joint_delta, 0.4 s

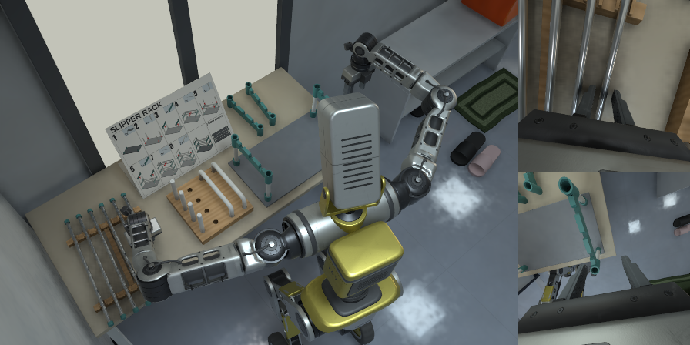R joints 103 52 -90 80 96 -101 17, 500 -330 264, -1 0 -100, 20 -98 0, 64. L joints 104 85 -133 91 88 -50 12, 387 515 24, 19 2 -98, 9 -100 0, 31. Torso joints 337. Base. Camera -409 467 1573, 48 -23 -85, -43 -90 0

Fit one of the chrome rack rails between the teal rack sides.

R499500500500500500500500 L498500499499500504500469 B500500500
